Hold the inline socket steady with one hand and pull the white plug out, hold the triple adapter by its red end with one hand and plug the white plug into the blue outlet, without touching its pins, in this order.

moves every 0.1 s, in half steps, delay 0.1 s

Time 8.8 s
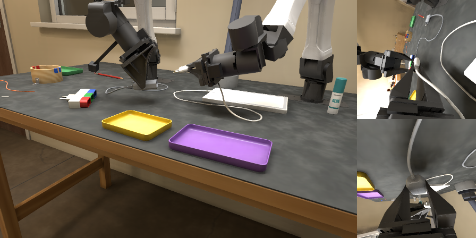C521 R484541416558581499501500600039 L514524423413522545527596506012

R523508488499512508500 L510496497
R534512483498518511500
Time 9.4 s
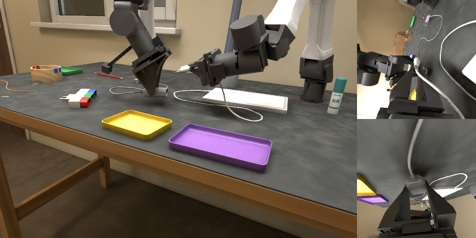C521 R493546411549586491515502599039 L515524422413522545527596506012

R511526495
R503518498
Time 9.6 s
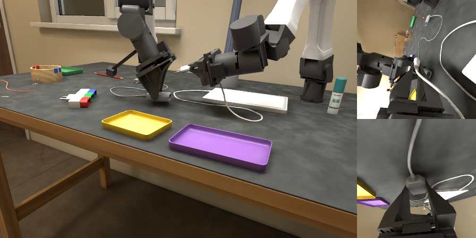C521 R494548411548587489517503598039 L515524422413522545527596506012

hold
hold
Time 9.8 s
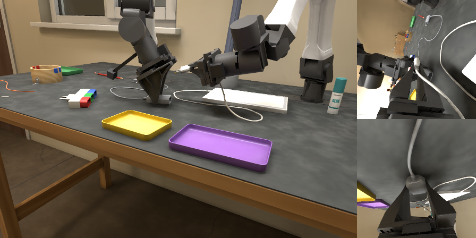C521 R494549411548587489517503598039 L515524422413522545527596506012

hold
R500500500501500502513
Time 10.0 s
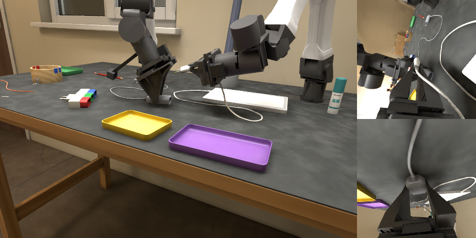C521 R494549411548587489517503598039 L515524422413522545527596506012

hold
hold
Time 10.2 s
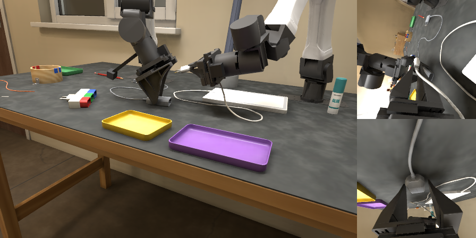C521 R494549411548587490517502599052 L515524422413522545527596506012

hold
R497490502500502500514
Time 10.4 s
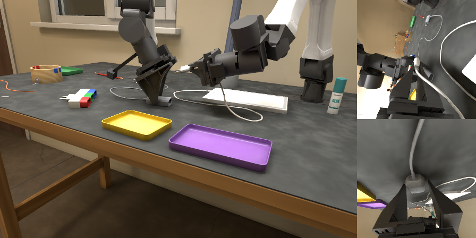C521 R494549411548587490517502599052 L515524422413522545527596506012

R492472503
R480452502500508500500
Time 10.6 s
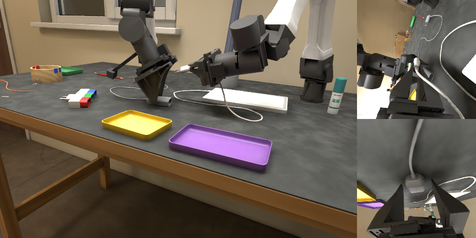C521 R494547411548587489518502598066 L515524422413522545527596506012

R457442499501520502500
R439450494501536502509
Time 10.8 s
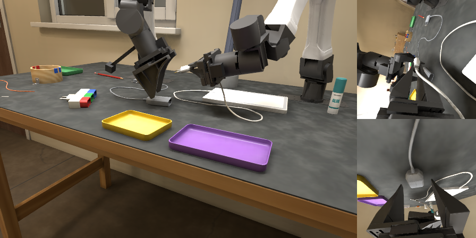C521 R490542411547587487523502597066 L515524422413522545527596506012

R426472486503552500500
R420490481504562502500
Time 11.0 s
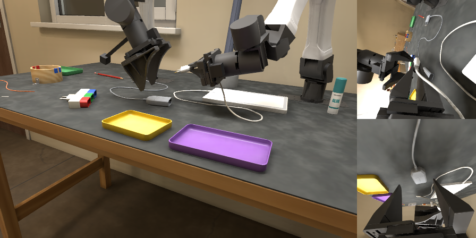C521 R483539410544588481538502593075 L515524422413522545527596506012

R417496476504566502500
R414496475504568502500
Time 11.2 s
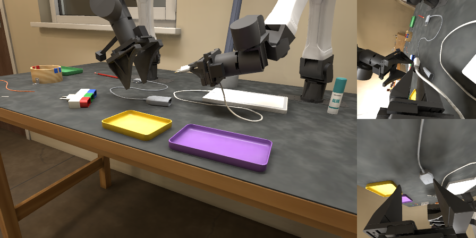C521 R475538408538588473557501582075 L515524422413522545527596506012

R413496478504568502500
R413498481504568502500
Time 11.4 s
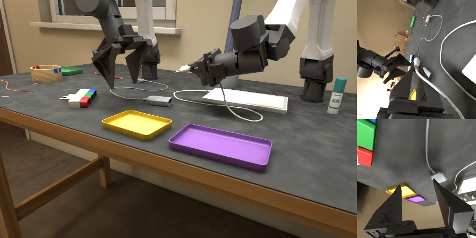C521 R467538406531589466573500568075 L515524422413522545527596506012

R414498483503568500500
R417500483503566500500
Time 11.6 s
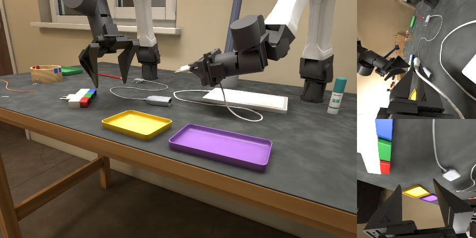C521 R459538404523589461586500550075 L515524422413522545527596506012

R422500484504562502500
R434500486504552502500
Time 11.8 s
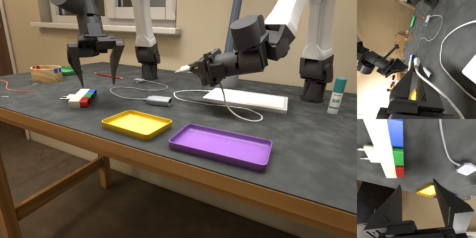C521 R452538402514590459595500531075 L515524422413522545527596506012

R449500490503540500500
R465500493502526499500
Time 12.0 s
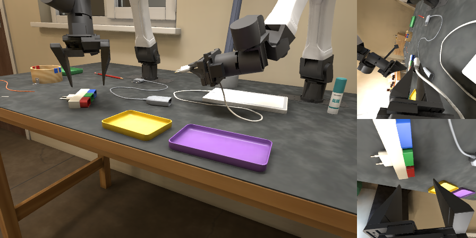C521 R447538401508590458598500518075 L515524422413522545527596506012

hold
hold
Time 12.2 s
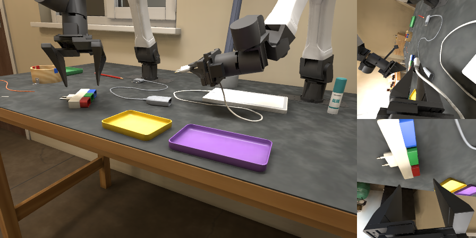C521 R445538401506591458599500513075 L515524422413522545527596506012

hold
R494520502500504503500
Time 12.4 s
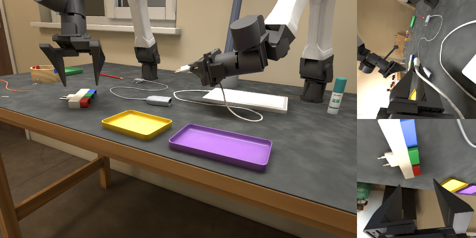C521 R444538401506590458599500513075 L515524422413522545527596506012

R488538504498508504500
R489550505
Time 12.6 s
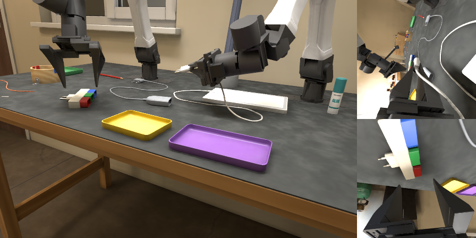C521 R444541401504590457599501511075 L515524422413522545527596506012

R491550504497506502487
R495542503
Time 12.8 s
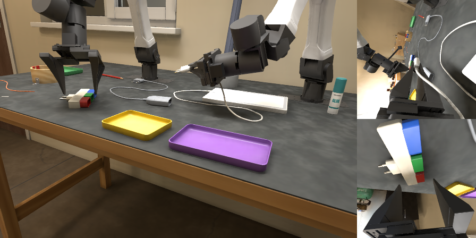C521 R443546402502590456600502509068 L515524422413522545527596506012

R497532502
R498518501
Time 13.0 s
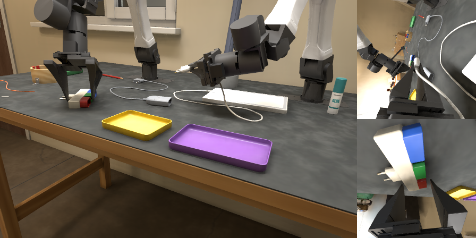C521 R442549402502590456600502508062 L515524422413522545527596506012

hold
hold
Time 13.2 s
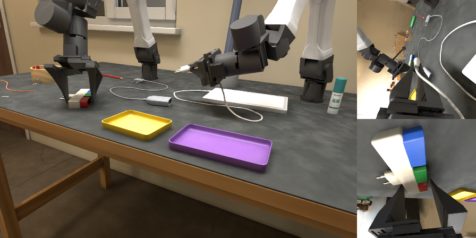C521 R442550402502590456600502508062 L515524422413522545527596506012

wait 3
R498502501500500500460
R498502501500500500460
